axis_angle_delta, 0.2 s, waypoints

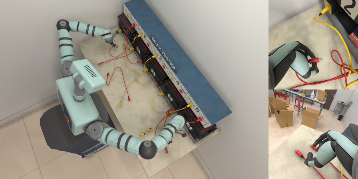R 461 -485 62, -3 -48 -88, -100 7 0, 13, tips 15 22 91, 14 57 92, 5 37 62. L 527 364 54, 38 -50 -78, 11 -81 57, 2, tips 11 -28 91, 16 -47 93, 5 -38 52. Base. Camera 207 -456 1265, 20 32 -93, 87 -49 2

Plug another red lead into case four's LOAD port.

right position: -0.3 -1.2 -1.5; rotation: 0.00 0.02 -1.00 4.6; gripper: 1.3; thumb: 0.0 0.0 0.0; index: 0.0 0.0 0.0; middle: 0.0 0.0 0.1
left position: 0.0 0.0 0.0; gripper: 0.0; thumb: 0.5 -1.5 -0.7; index: 0.2 1.3 -0.8; middle: 0.0 0.0 0.0
base: 0.0 0.0 0.0
